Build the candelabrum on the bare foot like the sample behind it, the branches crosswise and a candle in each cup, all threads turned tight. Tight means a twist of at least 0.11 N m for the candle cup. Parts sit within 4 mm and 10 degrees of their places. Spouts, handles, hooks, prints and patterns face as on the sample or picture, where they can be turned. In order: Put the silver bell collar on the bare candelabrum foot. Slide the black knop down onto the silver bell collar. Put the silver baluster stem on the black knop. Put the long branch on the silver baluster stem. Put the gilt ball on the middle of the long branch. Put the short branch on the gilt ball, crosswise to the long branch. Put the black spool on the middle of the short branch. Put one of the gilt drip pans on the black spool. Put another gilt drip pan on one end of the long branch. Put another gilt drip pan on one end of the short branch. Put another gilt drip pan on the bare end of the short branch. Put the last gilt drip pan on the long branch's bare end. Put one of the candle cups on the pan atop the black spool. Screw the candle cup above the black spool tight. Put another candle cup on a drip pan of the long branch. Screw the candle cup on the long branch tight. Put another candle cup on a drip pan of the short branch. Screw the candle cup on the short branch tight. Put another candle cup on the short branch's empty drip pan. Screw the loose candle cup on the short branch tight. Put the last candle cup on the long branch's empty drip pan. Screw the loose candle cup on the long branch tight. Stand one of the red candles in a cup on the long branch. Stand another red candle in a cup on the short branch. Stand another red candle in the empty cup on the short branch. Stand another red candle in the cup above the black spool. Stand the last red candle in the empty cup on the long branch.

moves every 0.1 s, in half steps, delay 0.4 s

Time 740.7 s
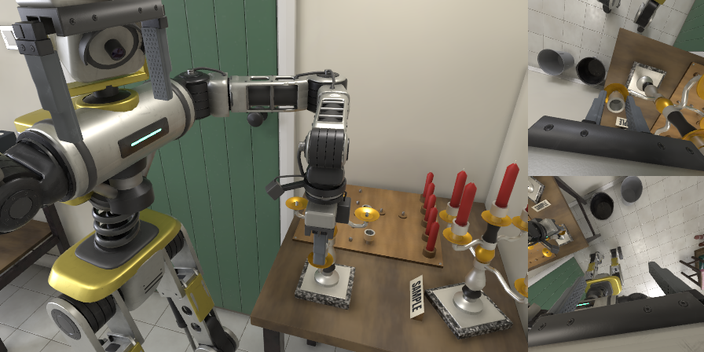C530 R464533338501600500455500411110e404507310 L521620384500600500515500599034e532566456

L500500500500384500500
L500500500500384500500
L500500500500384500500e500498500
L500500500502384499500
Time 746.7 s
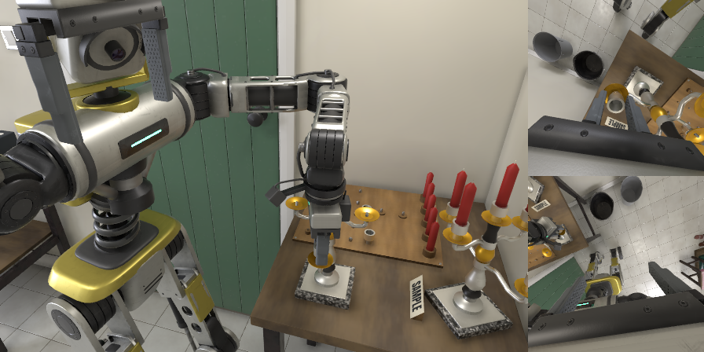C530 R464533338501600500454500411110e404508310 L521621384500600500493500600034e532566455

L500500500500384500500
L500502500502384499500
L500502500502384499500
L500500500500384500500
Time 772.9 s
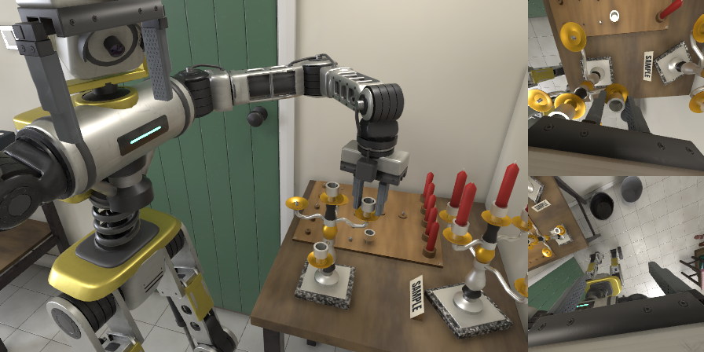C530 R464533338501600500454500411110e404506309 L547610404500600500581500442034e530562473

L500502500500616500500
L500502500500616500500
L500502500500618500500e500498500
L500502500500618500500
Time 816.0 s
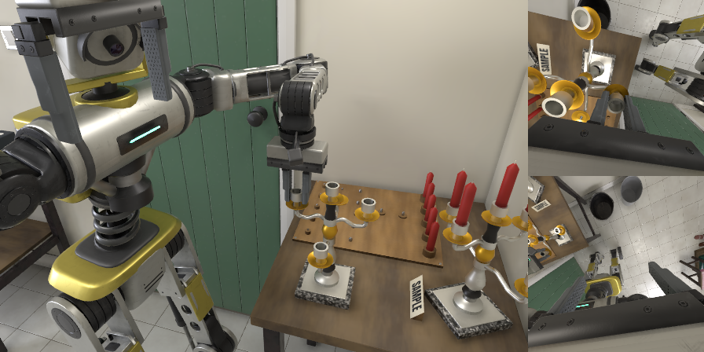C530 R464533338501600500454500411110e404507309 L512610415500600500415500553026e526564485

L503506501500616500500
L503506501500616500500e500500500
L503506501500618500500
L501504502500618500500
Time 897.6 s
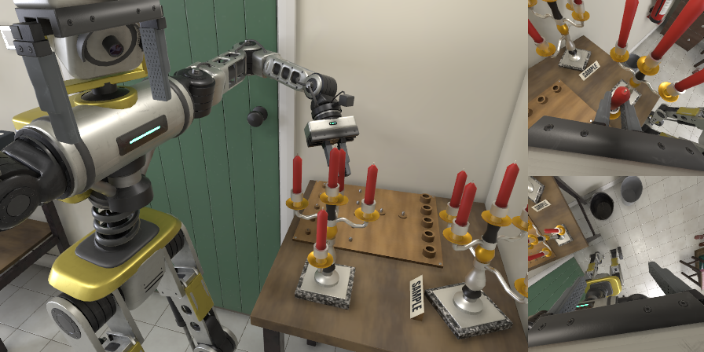C530 R464533338501600500454500411110e404507309 L539606432515572432402502479017e485561525

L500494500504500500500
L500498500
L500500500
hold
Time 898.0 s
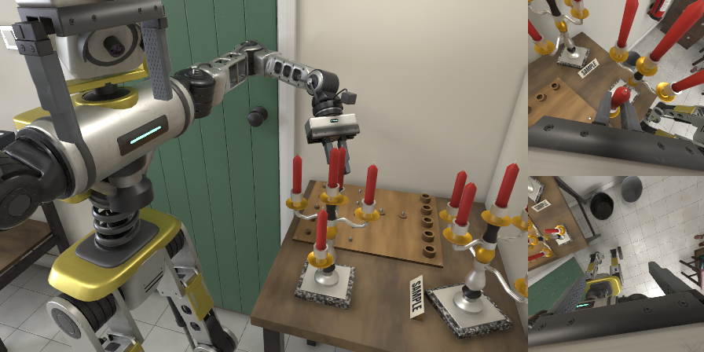C530 R464533338501600500455500411110e404507309 L538605432514574434402499479017e486561525

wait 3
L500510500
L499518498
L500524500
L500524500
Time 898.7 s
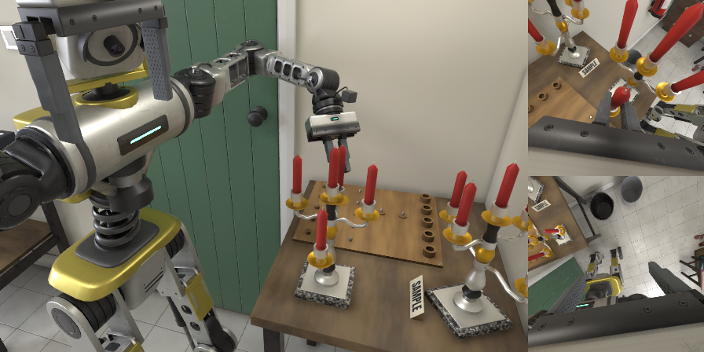C530 R464533338501600500455500411110e404507309 L538604432514575435402500479017e487561525

L500524500
L500528500
L500528500
L500526500
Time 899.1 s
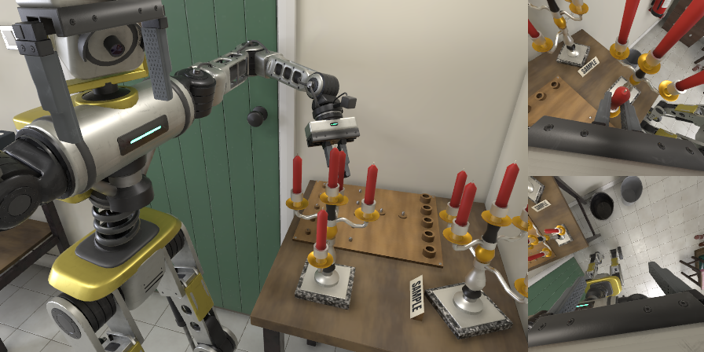C530 R464533338501600500455500411110e404507309 L538608432514575435402500479017e487561524

hold
hold
hold
L500510500
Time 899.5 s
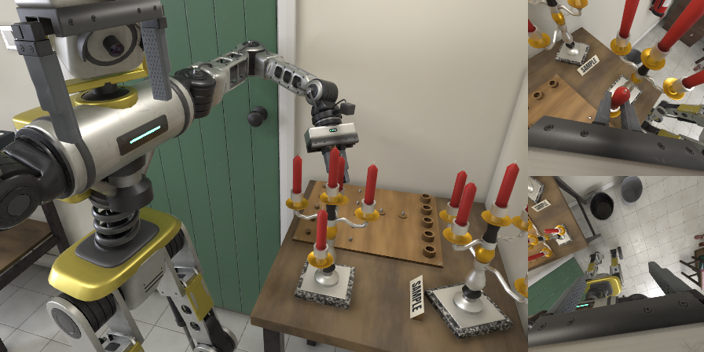C530 R463533338501600500455500411110e404507309 L538611432514574435402501479017e487561524

L500502500504500502518
hold
hold
L500498500
L501496502
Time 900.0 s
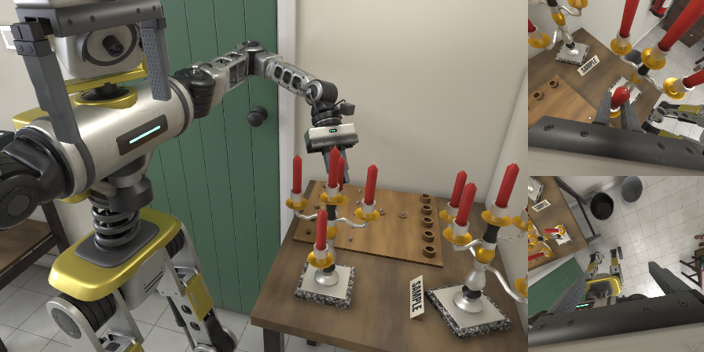C530 R463533338501600500455500411110e404507309 L538611432514574435402501479017e487561525

L499488510
L496474521
L490456534
L489444542e457498517
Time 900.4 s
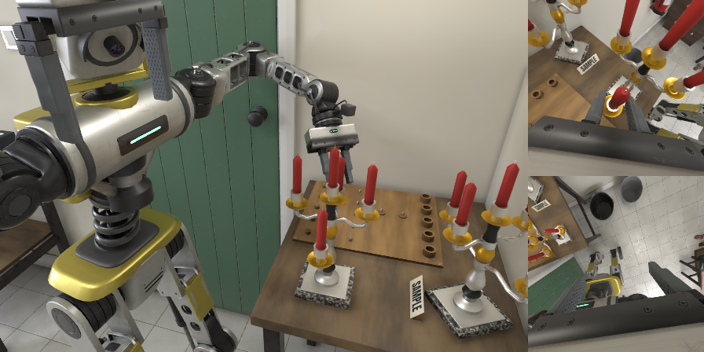C530 R464533338501600500454500411110e404507309 L538611432514575436402500479035e487561524

L491434539
L495432529
L497446518
L500460507
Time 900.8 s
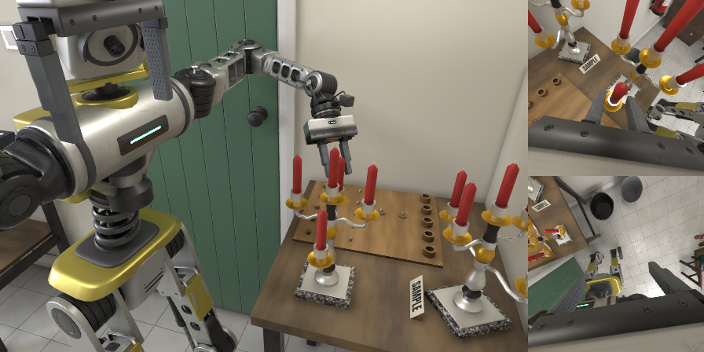C530 R464533338501600500455500411110e404507309 L538606436514575436402500479035e483560526

L499474503
L501482502
hold
L500498500
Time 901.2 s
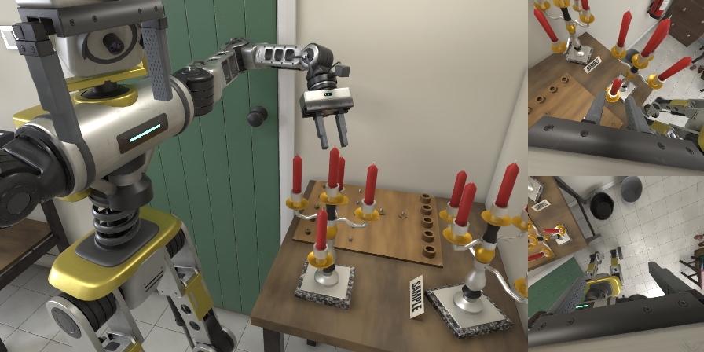C530 R464533338501600500455500411110e404506309 L536592443514575436402500479035e477560528

hold
hold
hold
hold
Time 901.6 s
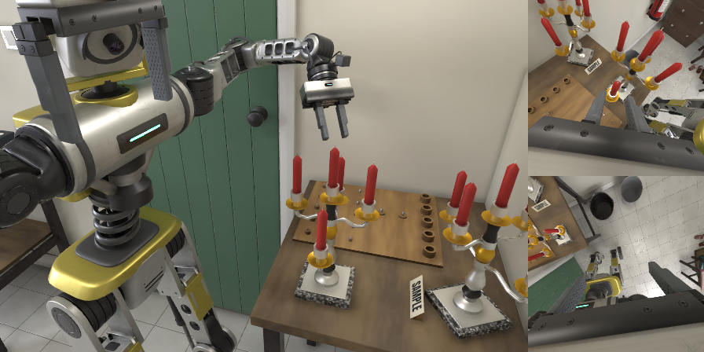C530 R464533338501600500455500411110e404506309 L536588443514575436402500479035e477560528

hold
hold
hold
hold
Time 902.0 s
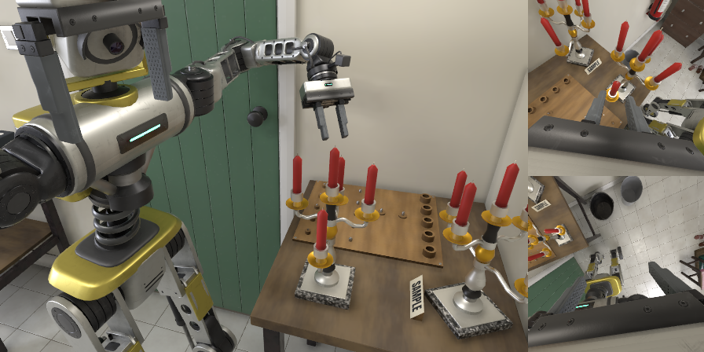C530 R464533338501600500455500411110e404506309 L536588443514575436402500479035e477560528

hold
hold
hold
hold
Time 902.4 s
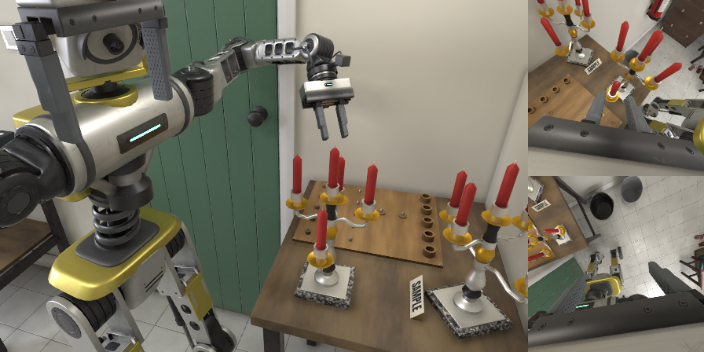C530 R464533338501600500455500411110e404506309 L536588443514575436402500479035e477560528

done
